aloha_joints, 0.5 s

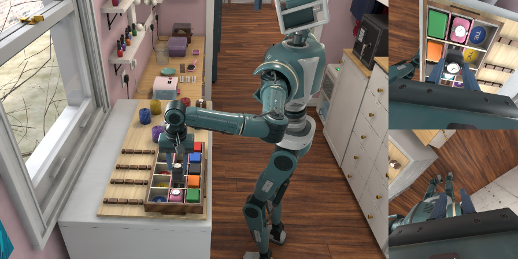R joints 169 45 -121 95 -35 116 -132, 290 -250 426, 1 0 -100, -1 -100 0, 30. L joints 85 110 -75 85 -89 100 -89, 225 669 121, 0 0 -100, 91 42 0, 39. Torso joints 489. Base. Camera -217 1388 843, 39 -73 -56, -89 -47 0
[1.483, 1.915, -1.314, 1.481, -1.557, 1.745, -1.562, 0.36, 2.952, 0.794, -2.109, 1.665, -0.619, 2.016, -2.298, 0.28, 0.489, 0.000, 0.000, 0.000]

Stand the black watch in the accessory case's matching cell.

[1.482, 1.929, -1.445, 1.497, -1.535, 1.614, -1.571, 0.31, 2.953, 0.796, -2.110, 1.669, -0.620, 2.014, -2.297, 0.28, 0.490, 0.000, 0.000, 0.000]
